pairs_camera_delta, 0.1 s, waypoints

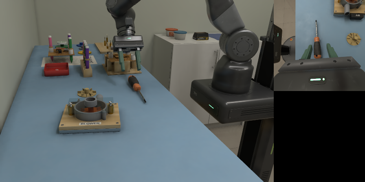R -22 -88 933, 13 97 -22, -96 7 -26, 50. Base. Camera 1172, 3 -92 -38

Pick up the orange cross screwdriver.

position x=+5 y=-3 z=+12 rotation rx=-1.0 ry=-0.2 rz=-0.4 | base forward=+0 left=+0 turn_left=+0.0
